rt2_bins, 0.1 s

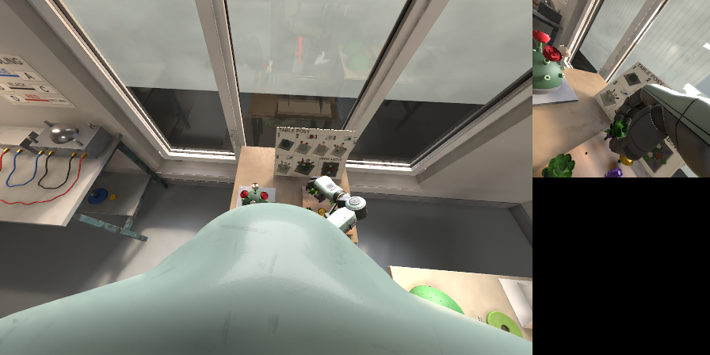R 500 -219 114, 26 15 -95, 83 47 30, 32, tips 19 28 148, 31 79 150, 8 80 150, -14 52 67. Base. Camera 96 3 943, 49 3 -87, 6 -100 0

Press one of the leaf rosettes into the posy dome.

0 124 146 126 141 127 128 216 128 128 128 128 128 128 128 128 128 128 128 128 128 128 128
